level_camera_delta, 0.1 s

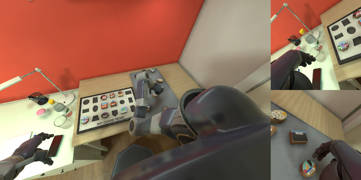R 165 619 455, 2 100 0, 99 -2 10, 55, tips 15 12 124, 24 82 126, 7 82 125, -10 40 66, -21 39 59. L -385 486 43, 0 100 1, 51 0 -86, 96, tips 15 12 123, 21 -106 124, 4 -106 125, -13 -107 122, -28 -104 102. Base. Head -31 52. Camera 673, 0 79 62, 100 0 0

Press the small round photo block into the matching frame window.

R507506503501500500499t500499500i501501500m500500500r500500500l500500500 L500500500
